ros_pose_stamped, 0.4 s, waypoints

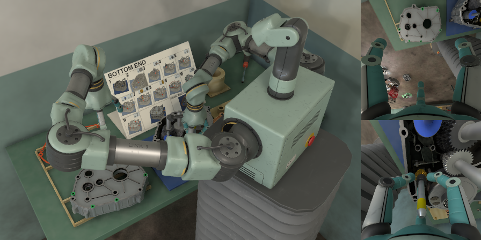R 360 -75 145, 0 0 -100, 39 -92 0, 29, tips 0 -22 146, 20 12 147, -19 11 146. L 465 261 402, 0 0 -100, 0 -100 0, 142, tips 0 82 147, 71 -41 147, -71 -41 147. Base. Camera -295 785 1295, 46 -54 -70, -76 -65 0
right_pose: {position: {x: 0.3598, y: -0.0752, z: 0.1447}, orientation: {x: -0.980, y: -0.201, z: -0.001, w: 0.001}}
right_gripper: {position: 0.0291}
right_thumb: {thumb_x: 0.0000, thumb_y: -0.0224, thumb_z: 0.1462}
right_index: {index_x: 0.0196, index_y: 0.0118, index_z: 0.1468}
right_middle: {middle_x: -0.0193, middle_y: 0.0113, middle_z: 0.1461}
left_pose: {position: {x: 0.4654, y: 0.2608, z: 0.4017}, orientation: {x: 1.000, y: 0.000, z: 0.001, w: 0.001}}
left_gripper: {position: 0.1421}
left_thumb: {thumb_x: 0.0000, thumb_y: 0.0820, thumb_z: 0.1466}
left_index: {index_x: 0.0711, index_y: -0.0410, index_z: 0.1465}
left_middle: {middle_x: -0.0711, middle_y: -0.0410, middle_z: 0.1465}
base: {forward: 0.0000, left: 0.0000, turn_left: 0.000}

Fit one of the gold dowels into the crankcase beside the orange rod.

right_pose: {position: {x: 0.3664, y: -0.0930, z: 0.2679}, orientation: {x: -0.980, y: -0.201, z: -0.001, w: 0.000}}
right_gripper: {position: 0.0287}
right_thumb: {thumb_x: 0.0000, thumb_y: -0.0225, thumb_z: 0.1462}
right_index: {index_x: 0.0196, index_y: 0.0116, index_z: 0.1469}
right_middle: {middle_x: -0.0199, middle_y: 0.0118, middle_z: 0.1462}
left_pose: {position: {x: 0.4654, y: 0.2609, z: 0.4016}, orientation: {x: 1.000, y: 0.000, z: 0.001, w: 0.000}}
base: {forward: 0.0001, left: 0.0001, turn_left: 0.000}
